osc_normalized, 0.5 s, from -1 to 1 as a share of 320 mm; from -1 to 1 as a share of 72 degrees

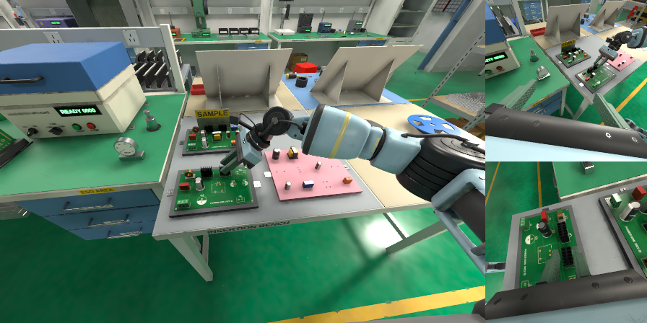R 571 30 53, -4 71 -70, 100 5 0, 25. L 392 410 286, 71 -48 -52, -62 -77 -13, 110. Base. Head -3 45. Camera 223 -5 420, 70 -4 -71, -6 -100 0

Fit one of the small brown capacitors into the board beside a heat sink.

[-0.119, -0.336, 0.113, -0.014, -0.001, 0.004, 0.48, 0.000, 0.000, 0.000, 0.000, 0.000, 0.000, -1.00, 0.000, 0.000, 0.000, 0.000, 0.000]
